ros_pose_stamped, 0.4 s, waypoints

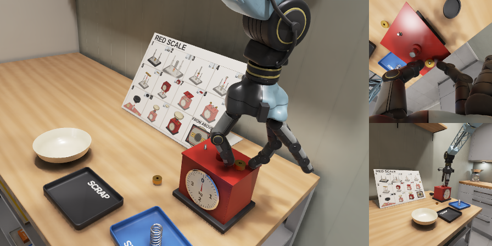R 602 -517 160, -1 0 -100, 32 -95 -1, 29, tips 0 -27 176, 30 125 157, 0 25 178, -30 125 157. Camera 72 -541 514, 84 25 -49, 34 -94 9
pose: {position: {x: 0.6018, y: -0.5166, z: 0.1600}, orientation: {x: -0.987, y: -0.162, z: 0.003, w: 0.003}}
gripper: {position: 0.0287}
thumb: {thumb_x: 0.0000, thumb_y: -0.0270, thumb_z: 0.1756}
index: {index_x: 0.0303, index_y: 0.1246, index_z: 0.1570}
middle: {middle_x: 0.0000, middle_y: 0.0250, middle_z: 0.1779}
ring: {ring_x: -0.0303, ring_y: 0.1246, ring_z: 0.1567}

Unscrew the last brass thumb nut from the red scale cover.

pose: {position: {x: 0.6019, y: -0.5165, z: 0.1560}, orientation: {x: -0.986, y: -0.165, z: 0.002, w: 0.002}}
gripper: {position: 0.0054}
thumb: {thumb_x: 0.0000, thumb_y: -0.0139, thumb_z: 0.1720}
index: {index_x: 0.0303, index_y: 0.1196, index_z: 0.1615}
middle: {middle_x: 0.0000, middle_y: 0.0052, middle_z: 0.1720}
ring: {ring_x: -0.0303, ring_y: 0.1196, ring_z: 0.1612}
